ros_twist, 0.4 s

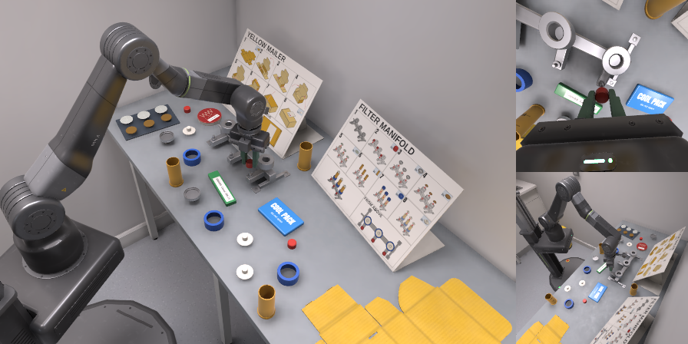R 566 -329 107, 0 0 -100, 0 -100 0, 25. Base. Camera -348 -769 1087, 64 29 -71, 41 -91 0

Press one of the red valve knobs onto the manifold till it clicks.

twist: {linear: {x: 0.002, y: 0.003, z: -0.006}, angular: {x: 0.00, y: 0.00, z: 0.00}}
gripper: {position: 0.000}
cmd_vel: {linear: {x: 0.000, y: 0.000}, angular: {z: 0.000}}
